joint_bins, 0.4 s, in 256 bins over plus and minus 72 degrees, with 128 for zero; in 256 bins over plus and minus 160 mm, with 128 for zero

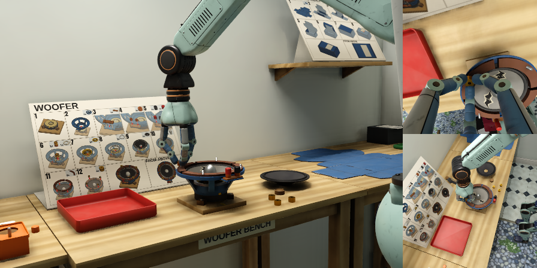R joints -20 41 83 -4 49 159, 532 195 116, 0 0 -100, -73 -68 0, 11, tips 0 -14 147, 11 7 147, -12 7 147. Torso joints 280. Base. Camera -349 746 321, 81 -57 -14, -58 -82 -3

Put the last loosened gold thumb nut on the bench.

128 128 128 128 128 51 0 128 128 128 128 128 128 128 128 128 128 128 128 128
